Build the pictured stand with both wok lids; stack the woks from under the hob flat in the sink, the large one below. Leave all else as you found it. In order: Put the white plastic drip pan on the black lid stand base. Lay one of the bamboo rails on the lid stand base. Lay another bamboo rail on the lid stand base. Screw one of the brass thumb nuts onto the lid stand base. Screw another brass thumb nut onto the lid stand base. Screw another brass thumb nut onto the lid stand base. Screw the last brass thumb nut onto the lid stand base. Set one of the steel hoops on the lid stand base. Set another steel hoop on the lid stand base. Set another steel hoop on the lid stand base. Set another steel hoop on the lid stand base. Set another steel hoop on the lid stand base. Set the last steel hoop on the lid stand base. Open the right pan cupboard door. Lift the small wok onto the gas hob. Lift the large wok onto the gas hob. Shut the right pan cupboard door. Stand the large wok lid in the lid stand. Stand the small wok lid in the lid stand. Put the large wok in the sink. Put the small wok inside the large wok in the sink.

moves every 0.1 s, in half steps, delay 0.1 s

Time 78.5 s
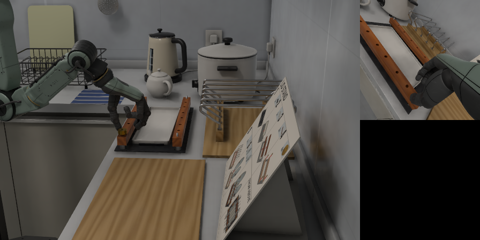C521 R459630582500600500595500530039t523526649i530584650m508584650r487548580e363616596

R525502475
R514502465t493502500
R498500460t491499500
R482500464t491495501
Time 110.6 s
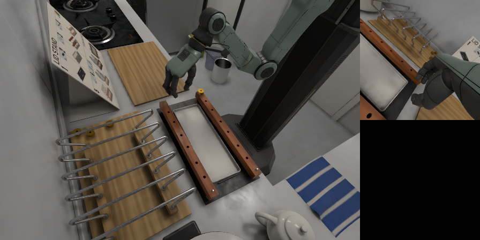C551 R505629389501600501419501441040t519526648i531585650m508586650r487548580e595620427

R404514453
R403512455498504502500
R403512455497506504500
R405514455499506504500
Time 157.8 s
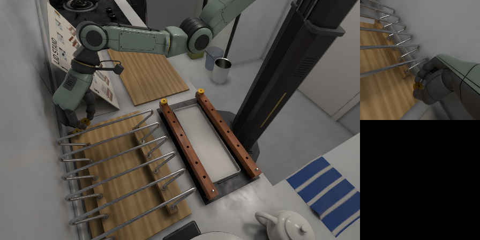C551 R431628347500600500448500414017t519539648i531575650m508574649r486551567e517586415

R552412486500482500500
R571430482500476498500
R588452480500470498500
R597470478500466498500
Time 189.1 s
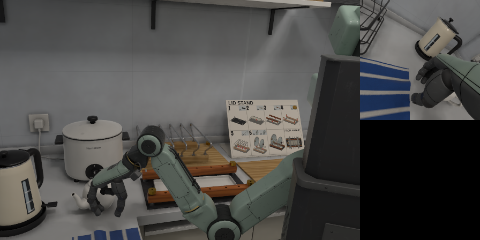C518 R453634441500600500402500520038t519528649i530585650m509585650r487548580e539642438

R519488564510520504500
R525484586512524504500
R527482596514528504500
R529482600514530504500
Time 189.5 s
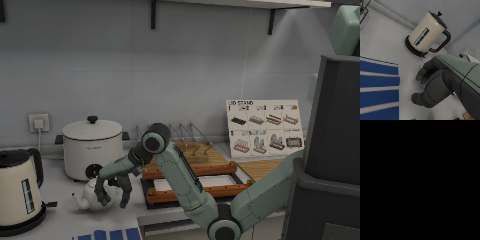C518 R456632453498600506405496532037t519528649i530584650m509584650r487548580e540643441

R531480600514530504500
R531480602514532502500
R531480600512532502500
R531478600512532500500
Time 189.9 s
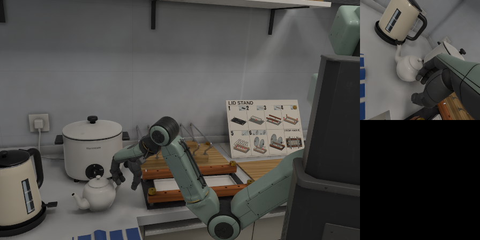C518 R463628476497599516415489552037t519528649i530584650m509584650r487548580e541644447

R533478600512534498500
R535478600510534498500
R535478600510534498500
R535478600510534496500
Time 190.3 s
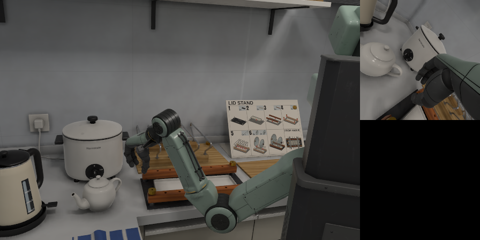C518 R470623498503597523431485570037t519528649i530584650m509584650r487548580e540641455

R535478598508534494500
R537478598506534494500
R539478598506534494500
R541480598506534494500
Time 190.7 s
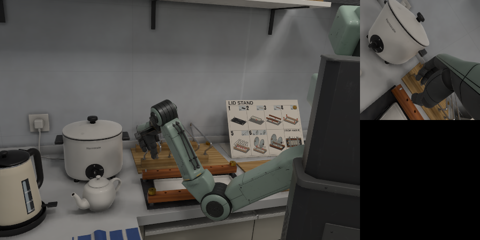C518 R478618520513596526450483585037t519528649i530584650m509584650r487548580e538636464

R541480598504532494500
R543482598504532494500
R547484596502532496500
R553488593500530498500
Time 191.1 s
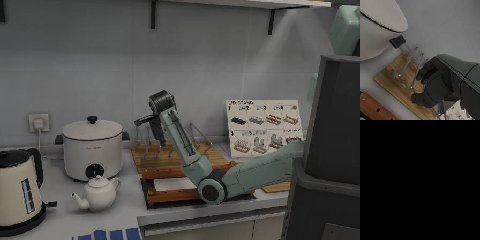C518 R488614542524594524473483595037t519528649i530584650m509584650r487548580e537629475

R557490591500528502500
R563492589500528506500
R567494587500528508500
R569496585500526508500
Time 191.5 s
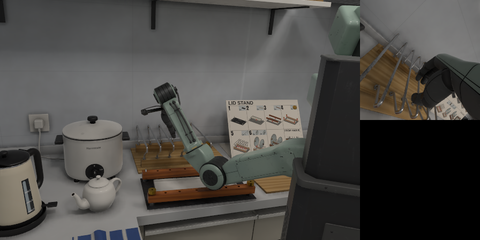C518 R500611562527595517495484599037t519528649i530584650m509584650r487548580e540622488

R571496583498526508500
R573498581498526510500
R575500581498528512500
R575502581496528512500
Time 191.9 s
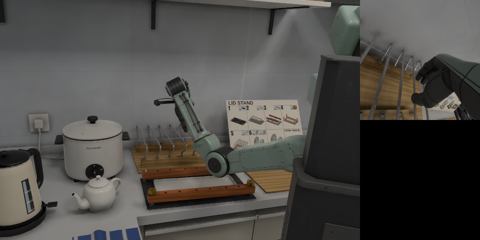C518 R516611581524597510516486598037t519528649i530584650m509584650r487548580e547617500

R575504579496530510500
R575512579496532510500
R571522577496532512500
R563540575498532512500
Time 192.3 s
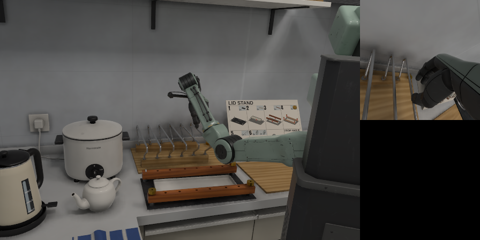C518 R532612598517599501540492591037t519528649i530584650m509584650r487548580e555609513

R553558571500534512500
R541572564504534512500
R533580558506534512500
R524576550506530512500
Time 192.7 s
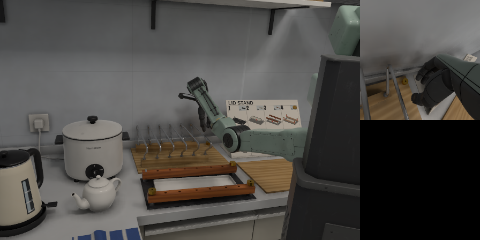C518 R543624614507600497562498578037t519528649i530584650m509584650r487548580e563602521

R518564538506524510500
R510538520
R500512506504504502500
R496500500
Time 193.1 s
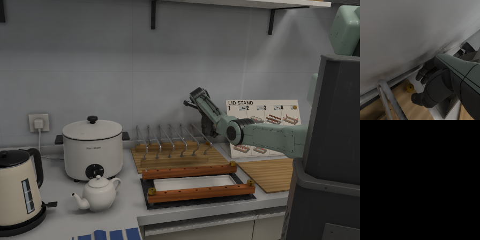C518 R548638622501600499575501566037t519528649i530584650m509584650r487548580e566597525

hold
hold
hold
R498522506500498500500
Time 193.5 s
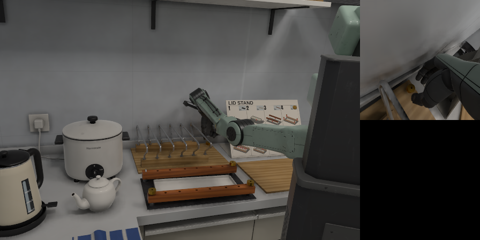C518 R547638622500600500576500565037t519528649i530584650m509584650r487548580e566598524

R498544512
R500546510
R500536504
R500520500
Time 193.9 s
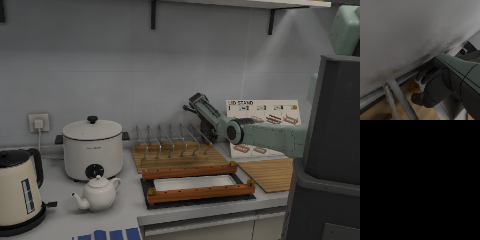C518 R547645624500600500575500566037t519528649i530584650m509584650r487548580e566596525

hold
hold
hold
Rt501503499i500499500m500498500
Rt501507499i500495500m500495500
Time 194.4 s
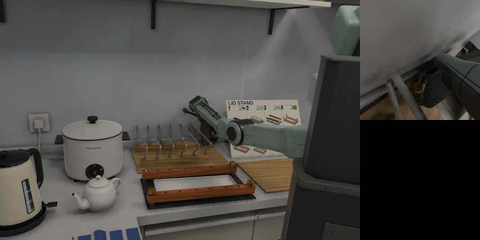C518 R547648624500600500575500566037t519528649i530584650m509584650r487548580e566597524

Rt500510500i500492500m500492500
Rt500510500i500490500m500490500
Rt500503500i500495500m500495500
Ri501500500m499499500
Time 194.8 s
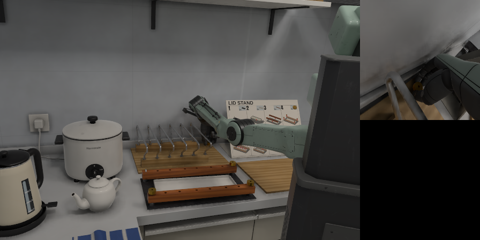C518 R547648624500600500575500566021t519536649i531576650m509576650r487548580e566597524

Rt501513496i499496498m499495497r500500498
Rt503525492i498490497m499489495r500500496
Rt503531488i498485495m499486493
Rt503530488i498484495m499485494r500500496
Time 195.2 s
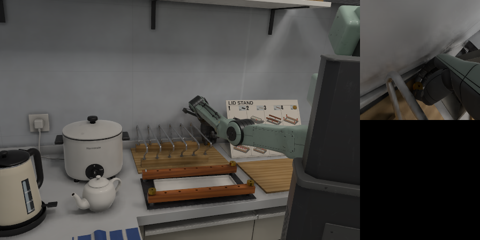C518 R547648624500600500575500566018t520539648i530576650m508575649r487549577e566597524

Ri498483494r500500497
Rt503528489i497483494r500500497
Rt503527490r500501497
Rt503526491i497484495m500487495r500501497
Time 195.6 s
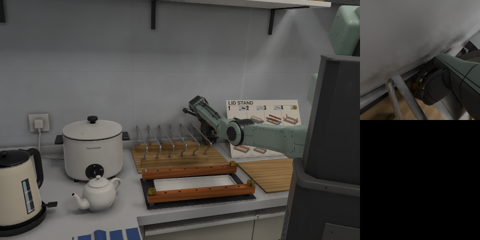C518 R547648624500600500575500566016t519540648i532575650m507574649r487549573e566597524

Rt503524491i497485495m501489495r500501497
Rt503523492i497486496r500501497
Rt502522493i497487496m500490496r500501497
Rt502520493i497488496m500491496r500501498
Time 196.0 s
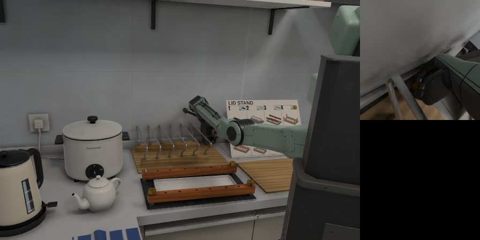C518 R547648624500600500575500566016t520539648i532575650m508574649r487550569e566597524

Rt502519493r500501499
R502496498t502518494i498489496m500492497
R504478490
R504456482500498500500t502521493i498488496m500491496
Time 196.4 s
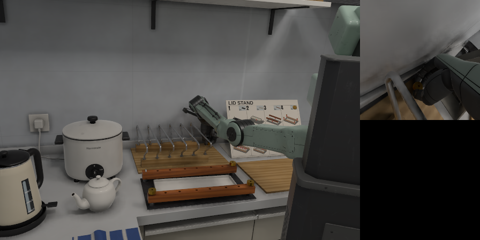C518 R547647624500600500575500566017t519539648i531575650m508574649r487551568e566598524

R502442472498494498500
R500436468498490496500t503522493i497488496
R492430464496480492500
R482426462494470488500
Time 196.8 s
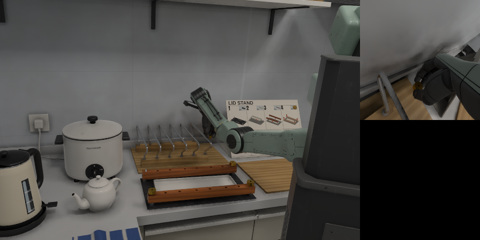C518 R548634618502600500571499571017t519539648i531575650m508574649r487551568e566605522

R478424460496464488500
R474426458496464490500
R466434452498464490500
R457442444500464490500
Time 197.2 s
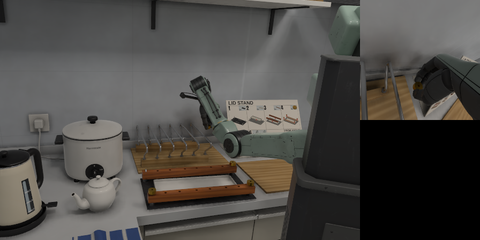C518 R543618609510599499550496587017t520539648i531575650m508574649r487551568e563607519

R443456437502466490500
R433466433502466490500
R425478429502466490500
R423486427504468490500
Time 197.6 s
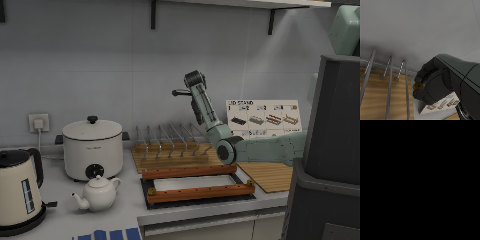C518 R530609595518598505524491597017t520539648i531575650m508574649r487551568e556612512

R421490427504468490500
R421494425502470490500
R423494423502470492500
R425496423502470492500
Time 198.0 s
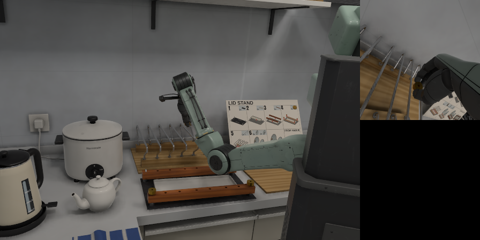C518 R513606578523596513499487599017t520539648i531575650m508574649r487551568e547617501

R425498423502470492500
R425498421500472494500
R429500419500472494500
R431500419500470496500
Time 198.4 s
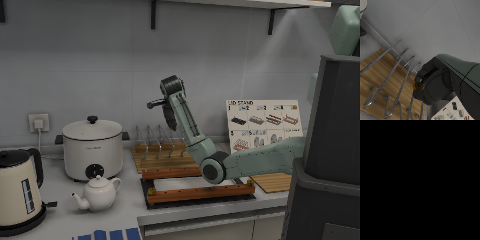C518 R496606561525595520476486596017t520539648i531575650m508574649r487551568e540620490

R435502417498468498500
R439502415498468500500
R443504411498466502500
R445506409498464504500
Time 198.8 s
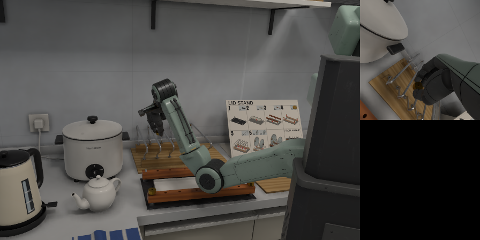C518 R482607542521594526453487587017t520539648i531575650m508574649r487551568e535623479

R449508409496464504500
R453508410496464504500
R457508410494464504500
R457508410494464506500
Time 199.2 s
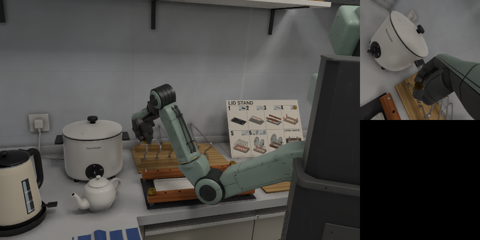C518 R471608522511595529431486571017t520539648i531575650m508574649r487551568e533627470

R459508410494464504500
R461508408492464504500
R463506410492464502500
R463506412492464502500
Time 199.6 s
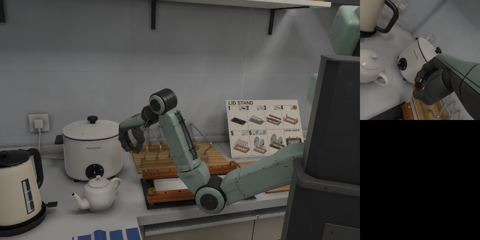C518 R461610502500597526415487550017t520539648i531575650m508574649r487551568e533630462

R463506410492464502500
R465506410490464500500
R467504410490464498500
R469504410490464498500
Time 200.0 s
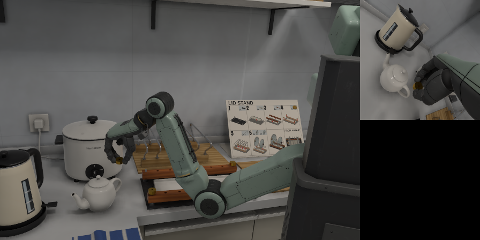C518 R453612481494598520404489526017t520539648i531575650m508574649r487551568e532631457

R469504410490464496500t502521493i497487496m500492497
R469502412490466496500
R471500412488466496500
R473500412488464494500
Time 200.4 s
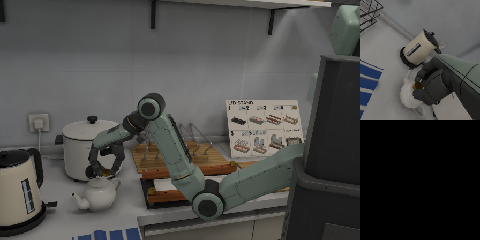C518 R447612461493599512400493500017t520539648i531575650m508574650r487551568e529629452

R475500412490464492500
R477500414490466490500
R479498422490472490500
R483496436490476494500
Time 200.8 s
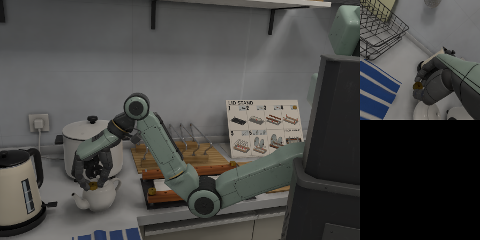C518 R442613441498600504403499474017t520539648i531575650m508574650r487551568e525623447

R492498464492486496500
hold
hold
hold
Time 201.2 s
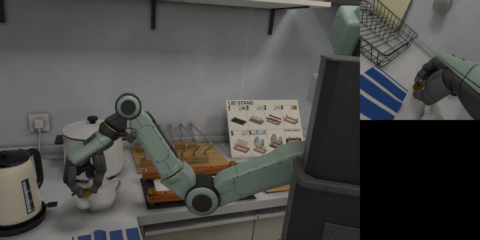C518 R440612434501600500406500466017t520539648i531575650m508574650r487551568e523620445

hold
R500492500e500494500
R500478500e500480500
R500462500e500464500
R502452500e498456500
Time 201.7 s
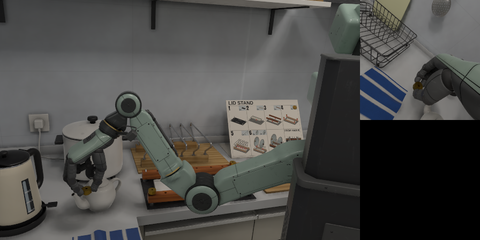C518 R440610434500600499406500466017t520539648i531575650m508574650r487551568e522618445

R502450500e496454500
R500456500e498458500
R500460500e500460500
R500458500e500460500
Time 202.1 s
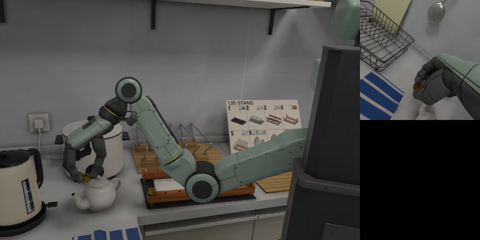C518 R440600434500600499406500466017t520539648i531575650m508574650r487551568e522608445

R500458500e500460500
R500462500e502462500
R500460500e502460500
R502456500e500458500
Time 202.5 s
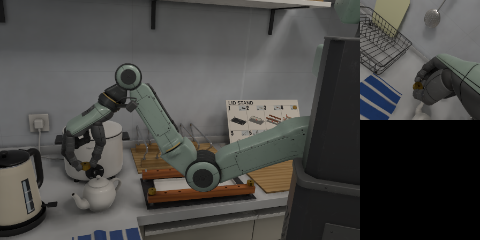C518 R440591434500600499406500466017t520539648i531575650m508574650r487551568e522599445

R502460500e500460500
R500472500e504468500
R500486500e506484500
hold
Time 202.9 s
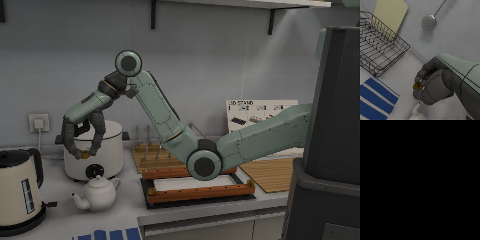C518 R440583434500600499406500466017t520539648i531575650m508574650r487551568e522591445

hold
hold
hold
R508486516500496500500
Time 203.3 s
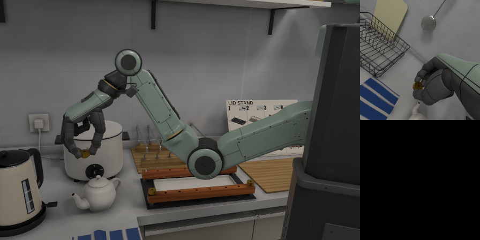C518 R440583435500600499406500466017t520539648i531575650m508574650r487551568e523590445

R514482536500494500500
R523502564500490500500
R531530582500486500500
R535546590500484500500
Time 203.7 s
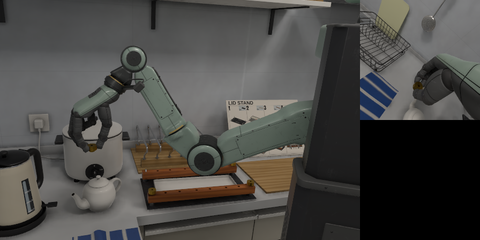C518 R444583444500600500408500460017t520539648i531575650m508574650r487551568e523590450

R535546588500484500500t502520494i497486495
R535544588500486500500
R535544588500486500500
R535544588500484500500
